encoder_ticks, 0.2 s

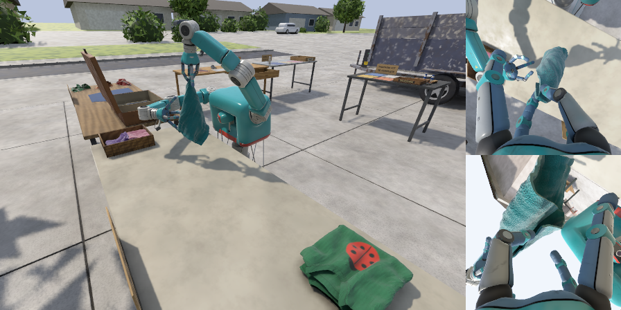R joints 92 23 -63 48 -8 89 5, 466 61 246, -66 75 1, -75 -66 0, 38, tips 0 -26 122, 94 0 111, 0 25 122, -96 0 109. L joints 140 49 -79 60 -45 116 -143, 413 136 442, -1 -17 -98, -94 34 -5, 0, tips 0 2 124, 76 0 122, 0 -11 125, -83 0 119. Torso joints 299. Base. Camera 892 1174 640, -50 -72 -49, -82 58 -1
3090,2304,1329,2595,1958,3057,2104,38,0,-26,122,94,0,111,0,25,122,-96,0,109,3639,2609,1146,2734,1532,3365,418,0,0,2,124,76,0,122,0,-11,125,-83,0,119,299,0,0,2048

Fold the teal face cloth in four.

3092,2294,1328,2599,1956,3041,2104,26,0,-18,120,95,0,110,0,14,118,-93,0,111,3639,2609,1146,2734,1532,3365,417,0,0,-16,112,75,0,122,0,17,107,-85,0,117,299,0,0,2048
